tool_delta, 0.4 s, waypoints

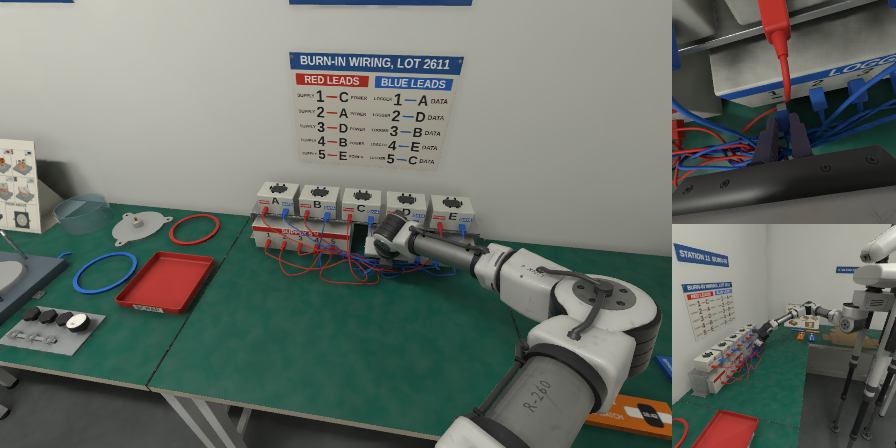R 137 610 601, 7 87 50, 99 1 -15, 16. Base. Head 7 39. Camera 655, 0 63 78, 100 0 0

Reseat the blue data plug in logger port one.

R506497501500500501493 B500500500
